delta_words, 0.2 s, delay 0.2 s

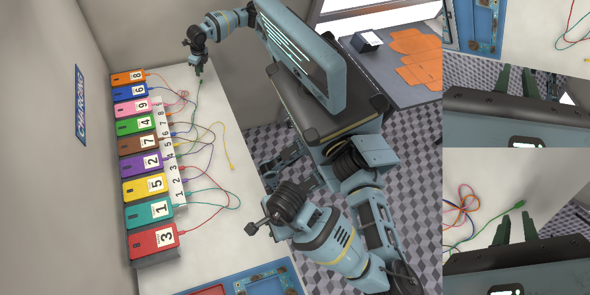R -111 929 1032, -1 100 -1, 46 1 89, 23. L 143 765 201, -1 100 -2, -27 2 96, 23. Base. Camera 1857, 0 85 53, 100 0 0

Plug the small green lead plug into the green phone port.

R right 3 away 12 cw 37 L right 0 B500500500
